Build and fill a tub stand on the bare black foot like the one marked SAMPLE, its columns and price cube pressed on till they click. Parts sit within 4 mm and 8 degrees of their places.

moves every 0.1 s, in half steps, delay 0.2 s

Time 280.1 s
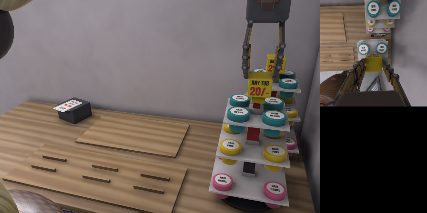C526 R562555413501600500595499470055e467471365

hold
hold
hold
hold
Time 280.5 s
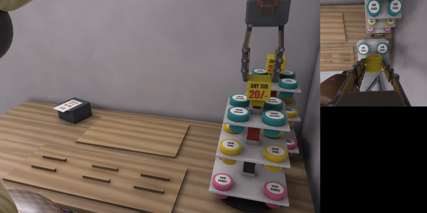C526 R561556413501600500595499470055e467472365

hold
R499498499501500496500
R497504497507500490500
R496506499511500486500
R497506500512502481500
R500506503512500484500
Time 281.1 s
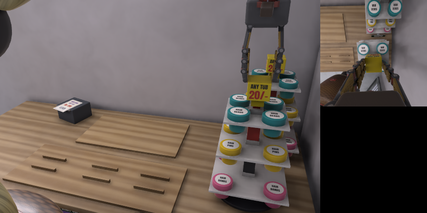C526 R561557413503600503595498470055e464470363

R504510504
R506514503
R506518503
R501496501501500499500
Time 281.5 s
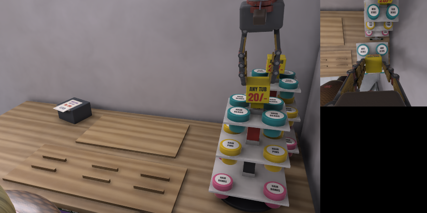C526 R560558413509599508595493470055e462468361

R499492499500500497500
hold
hold
hold
